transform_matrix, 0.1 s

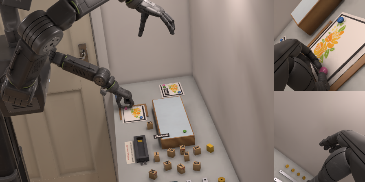R 532 -176 600, 0 0 -100, 100 0 0, 81, tips 13 -10 103, 18 89 104, 3 90 105, -11 90 102, -24 88 86. L 400 399 9, 0 0 -100, -99 12 0, 4, tips 15 -26 90, 15 -48 92, 5 -37 55, -8 -36 49, -18 -34 44. Base. Camera 424 -1541 1114, 2 89 -46, 99 -8 -11
right matrix: 0.001 1.000 -0.002 0.532 1.000 -0.001 -0.001 -0.176 -0.001 -0.002 -1.000 0.600; gripper: 0.081; thumb: 0.013 -0.010 0.103; index: 0.018 0.089 0.104; middle: 0.003 0.090 0.105; ring: -0.011 0.090 0.102; little: -0.024 0.088 0.086
left matrix: -0.118 -0.993 0.002 0.400 -0.993 0.118 0.003 0.399 -0.003 -0.002 -1.000 0.009; gripper: 0.004; thumb: 0.015 -0.026 0.090; index: 0.015 -0.048 0.092; middle: 0.005 -0.037 0.055; ring: -0.008 -0.036 0.049; little: -0.018 -0.034 0.044
base: 0.000 0.000 0.000

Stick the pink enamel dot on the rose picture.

right matrix: 0.001 1.000 -0.001 0.532 1.000 -0.001 0.000 -0.176 0.000 -0.001 -1.000 0.600
left matrix: -0.118 -0.993 0.002 0.401 -0.993 0.118 0.003 0.399 -0.004 -0.002 -1.000 0.005; gripper: 0.000; thumb: 0.016 -0.031 0.088; index: 0.016 -0.044 0.090; ring: -0.008 -0.035 0.049; little: -0.018 -0.034 0.045
